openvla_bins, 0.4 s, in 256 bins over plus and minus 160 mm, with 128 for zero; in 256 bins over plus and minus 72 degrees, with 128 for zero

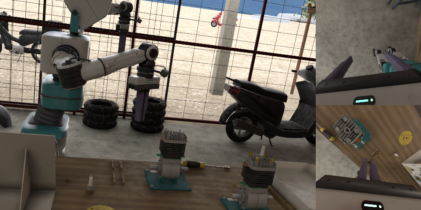R -71 50 1349, -14 96 24, -66 9 -74, 9. L -214 -302 2002, -14 96 24, 17 26 -95, 128. Base. Camera 638, 14 -96 -24

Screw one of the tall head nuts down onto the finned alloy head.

163 131 136 128 132 129 0 128 128 128 128 128 128 255 128 128 128
